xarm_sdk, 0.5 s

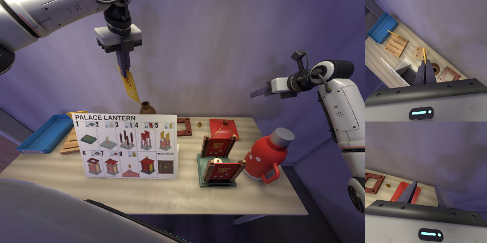R 743 -169 264, 64 31 -71, 43 -90 0, 60. L 547 408 368, 14 35 -93, 92 -39 -1, 3. Base. Camera 148 25 586, 67 22 -71, 31 -95 0
right.set_servo_cartesian([743.4, -168.9, 263.8, -179.9, -45.0, 25.6])
right.set_gripper_position(401)
left.set_servo_cartesian([546.8, 408.0, 367.6, -179.6, -22.1, 66.8])
left.set_gripper_position(19)
base.move(0.0, 0.0, 0.0)

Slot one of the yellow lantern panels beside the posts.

right.set_servo_cartesian([743.1, -168.9, 264.2, -179.9, -45.1, 25.6])
left.set_servo_cartesian([569.9, 281.8, 362.9, -180.2, -21.7, 53.6])
left.set_gripper_position(0)
base.move(-0.1, 0.1, 0.0)
